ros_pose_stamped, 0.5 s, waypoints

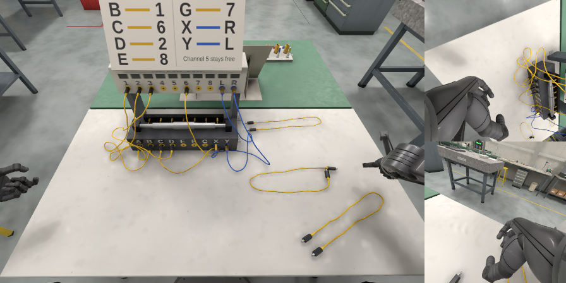R 458 -528 110, 40 14 -90, 5 -99 -13, 23, tips 13 15 91, 13 65 91, 5 37 62, -8 34 55, -18 33 50. L 360 439 237, 36 -92 -16, 0 -17 99, 23, tips 14 -15 91, 14 -64 92, 6 -37 62, -8 -34 55, -18 -33 50. Base. Head 0 53. Camera 127 1 677, 61 0 -80, 0 -100 0
right_pose: {position: {x: 0.4576, y: -0.5276, z: 0.1103}, orientation: {x: -0.976, y: -0.012, z: -0.207, w: 0.070}}
right_gripper: {position: 0.0234}
right_thumb: {thumb_x: 0.0133, thumb_y: 0.0147, thumb_z: 0.0907}
right_index: {index_x: 0.0135, index_y: 0.0645, index_z: 0.0912}
right_middle: {middle_x: 0.0051, middle_y: 0.0368, middle_z: 0.0625}
right_ring: {ring_x: -0.0083, ring_y: 0.0341, ring_z: 0.0554}
right_little: {little_x: -0.0182, little_y: 0.0333, little_z: 0.0500}
left_pose: {position: {x: 0.3604, y: 0.4393, z: 0.2374}, orientation: {x: 0.753, y: 0.116, z: 0.141, w: 0.633}}
left_gripper: {position: 0.0232}
left_thumb: {thumb_x: 0.0136, thumb_y: -0.0145, thumb_z: 0.0907}
left_index: {index_x: 0.0135, index_y: -0.0639, index_z: 0.0915}
left_middle: {middle_x: 0.0055, middle_y: -0.0367, middle_z: 0.0622}
left_ring: {ring_x: -0.0084, ring_y: -0.0341, ring_z: 0.0551}
left_little: {little_x: -0.0180, little_y: -0.0331, little_z: 0.0501}
base: {forward: 0.0000, left: 0.0000, turn_left: 0.000}
head: {pan: -0.002, tilt: 0.919}

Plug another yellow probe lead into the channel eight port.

right_pose: {position: {x: 0.4576, y: -0.5276, z: 0.1103}, orientation: {x: -0.976, y: -0.014, z: -0.207, w: 0.071}}
right_gripper: {position: 0.0233}
right_thumb: {thumb_x: 0.0133, thumb_y: 0.0147, thumb_z: 0.0908}
right_middle: {middle_x: 0.0051, middle_y: 0.0365, middle_z: 0.0620}
right_little: {little_x: -0.0181, little_y: 0.0333, little_z: 0.0501}
left_gripper: {position: 0.0243}
left_thumb: {thumb_x: 0.0132, thumb_y: -0.0137, thumb_z: 0.0914}
left_index: {index_x: 0.0135, index_y: -0.0643, index_z: 0.0915}
left_middle: {middle_x: 0.0055, middle_y: -0.0367, middle_z: 0.0623}
left_ring: {ring_x: -0.0086, ring_y: -0.0342, ring_z: 0.0543}
left_little: {little_x: -0.0178, little_y: -0.0331, little_z: 0.0496}
base: {forward: -0.0258, left: 0.1000, turn_left: -0.001}
head: {pan: -0.012, tilt: 0.906}
